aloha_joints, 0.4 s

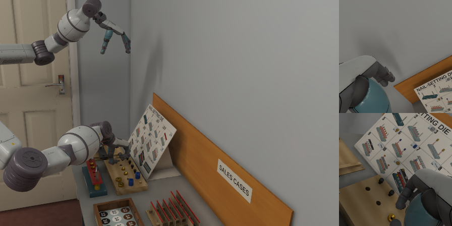R joints 52 44 -56 99 36 -54 32, 719 -174 75, 5 2 -100, 94 33 5, 12, tips 24 35 133, 26 81 136, 9 54 93. L joints 93 29 -47 90 50 -103 41, 800 131 587, 0 0 -100, -100 0 0, 119, tips 22 14 152, 30 -130 154, 6 -130 154. Torso joints 547. Base. Camera 236 -1608 888, 44 83 -34, 89 -45 5
[1.627, 0.498, -0.814, 1.569, 0.867, -1.799, 0.713, 1.00, 0.022, 0.014, 0.152, 0.030, -0.130, 0.154, 0.006, -0.130, 0.154, 0.902, 0.773, -0.985, 1.734, 0.630, -0.951, 0.560, 0.10, 0.024, 0.035, 0.133, 0.026, 0.081, 0.136, 0.009, 0.054, 0.093, 0.547, 0.000, 0.000, 0.000]

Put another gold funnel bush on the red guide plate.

[1.626, 0.498, -0.814, 1.570, 0.868, -1.800, 0.714, 1.00, 0.022, 0.014, 0.152, 0.030, -0.130, 0.154, 0.006, -0.130, 0.154, 0.913, 0.741, -0.993, 1.659, 0.646, -0.913, 0.515, 0.10, 0.024, 0.035, 0.133, 0.025, 0.081, 0.136, 0.009, 0.055, 0.092, 0.547, 0.000, 0.000, 0.000]
